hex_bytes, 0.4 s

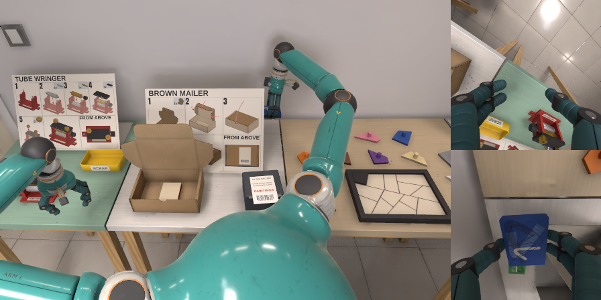R 138 719 1086, -17 99 0, -1 0 -100, 59, tips 0 -38 145, 12 37 146, -12 37 146. L -481 709 622, -9 98 16, -86 0 -50, 59, tips 0 39 145, 12 -38 146, -12 -38 146. Base. Camera 840, -3 64 76, 100 5 0

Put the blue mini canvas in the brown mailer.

800800800800800800A748008008008008008008008008008008008008008008008668008008008008008008008008007CA8F4787
